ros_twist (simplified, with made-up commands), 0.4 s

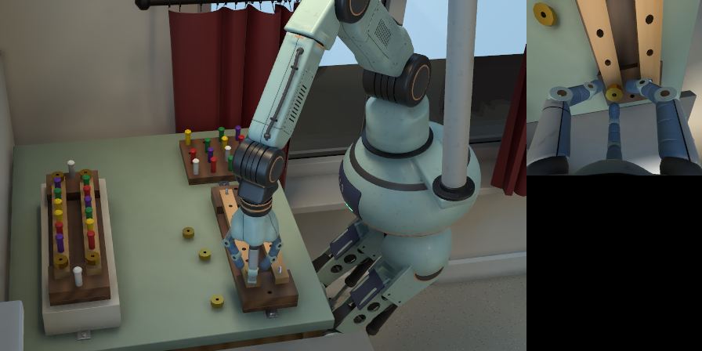R 359 332 71, 0 1 -100, -73 68 0, 38, tips 0 -27 147, 23 14 146, -24 14 146. Base. Camera 659 1476 1155, -21 -78 -59, -97 22 5

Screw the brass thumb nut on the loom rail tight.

twist: {linear: {x: 0.000, y: 0.000, z: -0.002}, angular: {x: 0.00, y: 0.00, z: 1.93}}
gripper: {position: 0.029}
thumb: {thumb_x: 0.000, thumb_y: 0.010, thumb_z: 0.000}
index: {index_x: -0.003, index_y: -0.002, index_z: 0.000}
middle: {middle_x: 0.009, middle_y: -0.005, middle_z: 0.000}
cmd_vel: {linear: {x: 0.000, y: 0.000}, angular: {z: 0.000}}
